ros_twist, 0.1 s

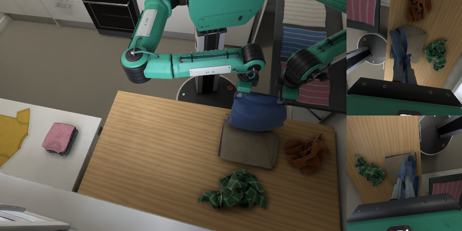R 507 -7 1206, -1 0 -100, -94 33 1, 7. L 562 134 1209, 0 1 -100, 94 -33 0, 7. Base. Camera 949 -250 1984, -44 -4 -90, 10 99 -9

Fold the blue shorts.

right_twist: {linear: {x: 0.071, y: -0.028, z: -0.068}, angular: {x: 0.00, y: 0.00, z: 0.00}}
right_gripper: {position: 0.005}
left_twist: {linear: {x: 0.068, y: -0.027, z: -0.070}, angular: {x: 0.00, y: 0.00, z: 0.00}}
left_gripper: {position: 0.004}
cmd_vel: {linear: {x: 0.000, y: 0.000}, angular: {z: 0.00}}
